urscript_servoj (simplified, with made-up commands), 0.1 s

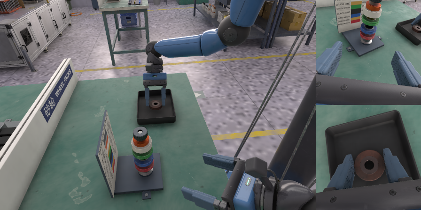R joints 58 5 71 35 -96 59, 344 -402 38, 33 56 -76, 87 -50 0, 55. L joints -7 -10 87 74 -55 88, 445 -8 130, 40 -85 -35, -90 -43 0, 93. Torso joints 816. Camera 634 171 531, -36 -70 -62, -87 49 -4
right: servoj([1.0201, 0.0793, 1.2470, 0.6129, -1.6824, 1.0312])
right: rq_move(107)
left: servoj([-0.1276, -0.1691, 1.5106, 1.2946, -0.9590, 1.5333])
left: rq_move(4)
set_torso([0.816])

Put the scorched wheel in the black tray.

right: servoj([1.0205, 0.0912, 1.1970, 0.6078, -1.6471, 1.0082])
right: rq_move(134)
left: servoj([-0.1265, -0.1695, 1.5107, 1.2955, -0.9599, 1.5321])
